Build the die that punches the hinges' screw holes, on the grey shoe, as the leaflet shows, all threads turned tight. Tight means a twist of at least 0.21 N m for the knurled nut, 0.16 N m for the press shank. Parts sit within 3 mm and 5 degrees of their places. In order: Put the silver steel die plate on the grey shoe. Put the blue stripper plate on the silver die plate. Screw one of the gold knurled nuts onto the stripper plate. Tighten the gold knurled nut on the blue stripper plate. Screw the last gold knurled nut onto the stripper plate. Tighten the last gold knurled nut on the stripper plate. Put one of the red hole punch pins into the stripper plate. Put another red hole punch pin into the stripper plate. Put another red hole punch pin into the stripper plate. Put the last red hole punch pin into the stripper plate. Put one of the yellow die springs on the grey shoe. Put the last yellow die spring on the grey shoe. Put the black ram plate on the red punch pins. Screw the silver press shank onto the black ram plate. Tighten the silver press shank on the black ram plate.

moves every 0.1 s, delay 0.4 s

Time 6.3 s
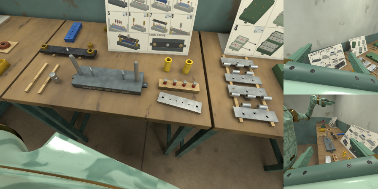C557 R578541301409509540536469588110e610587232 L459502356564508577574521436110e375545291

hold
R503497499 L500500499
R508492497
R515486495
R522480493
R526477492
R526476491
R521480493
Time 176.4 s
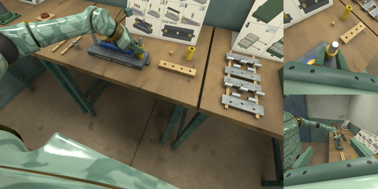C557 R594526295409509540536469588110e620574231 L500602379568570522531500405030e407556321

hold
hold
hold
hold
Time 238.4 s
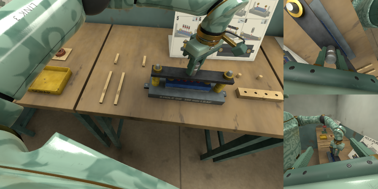C557 R594526295409509540536469588110e620574231 L547591334501600500411501454027e475524326

hold
hold
L499500500
hold
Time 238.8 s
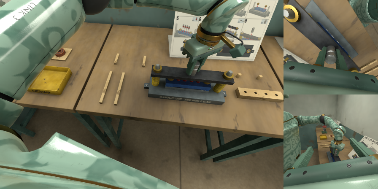C557 R594526295409509540536469588110e620574232 L547591334501600500410501457032e475524326

L500500500
hold
hold
L499490499
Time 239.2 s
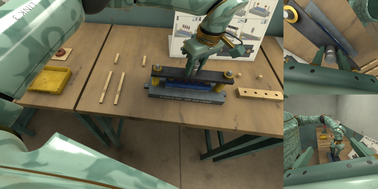C557 R594526295409509540536469588110e620574232 L547591334501600500409501458038e475524326

L499479499
L499471499501500499500
L498467498502500497500
L496459497505500493500
L493454495508500490500
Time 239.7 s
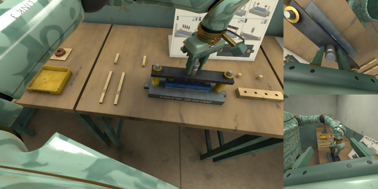C557 R594526295409509540536469588110e620574231 L547588334501600500409501458038e475523326

L488454491509500488500
L483462486510500488540
L478488483510500488540
L476513482509500488531e462512509
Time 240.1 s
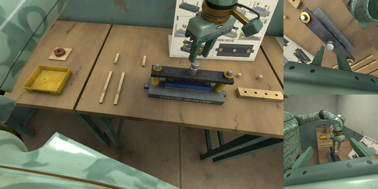C557 R594526295409509540536469588110e620574231 L545569333511599507410513459038e466512326

L482521486506500491500e473516508
L490518491503500495500e487513505
L496510495502500498500
hold
